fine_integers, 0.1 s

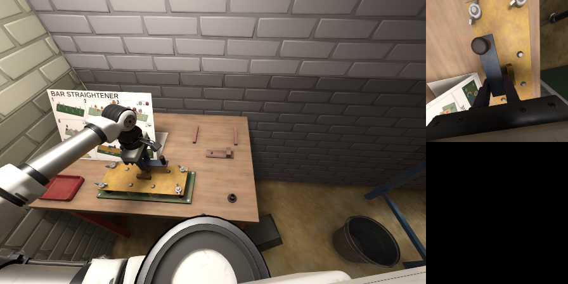R 607 199 112, -1 1 -100, -98 20 1, 27. Base. Camera 247 -10 623, 64 -9 -76, -13 -99 0
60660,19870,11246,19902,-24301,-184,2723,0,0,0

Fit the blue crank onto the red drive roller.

60648,19719,10492,19882,-24285,-150,0,1,1,-1
